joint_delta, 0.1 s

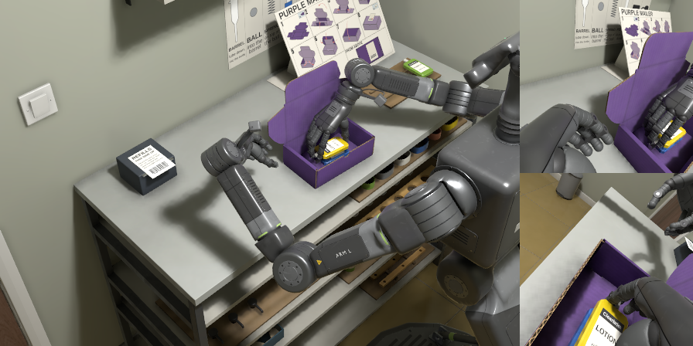R joints 59 20 -52 84 77 -80 -36, 488 -13 942, 0 -1 -100, 8 100 -1, 94, tips 15 -5 125, 21 97 127, 4 110 124, -12 101 122, -28 101 104. L joints 41 31 -5 87 82 -92 11, 503 208 1036, -31 -64 -70, -90 43 0, 45, tips 15 -17 124, 21 -77 125, 4 -77 125, -12 -78 122, -28 -79 109. Torso joints 326. Base. Camera -442 1069 2177, 55 -48 -68, -68 -73 -3

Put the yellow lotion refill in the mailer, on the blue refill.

R486501497497492515491485t500514502i500496501m501489502r500500500l500500500 L500500500499500500499499t500499500i500500500m500500500r500500500l500500500 B500500500
